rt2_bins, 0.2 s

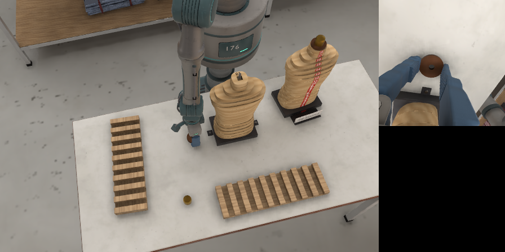R 391 -262 14, -12 1 -99, -99 5 12, 46. Base. Camera 1042 -409 1283, -47 10 -88, 29 96 -5

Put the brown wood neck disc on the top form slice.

0 128 127 130 128 128 128 150 128 128 128
